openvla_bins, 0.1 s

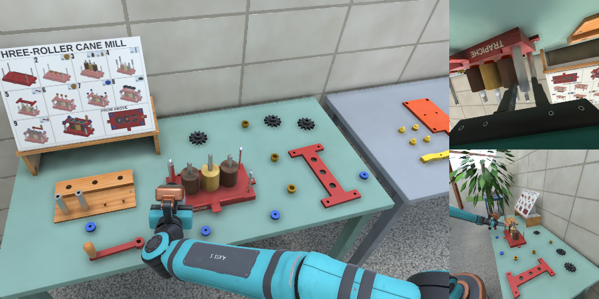R -142 130 942, -2 -51 86, -100 -2 -3, 30. Camera 869, 4 -69 -72

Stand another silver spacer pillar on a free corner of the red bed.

128 121 120 128 128 128 70
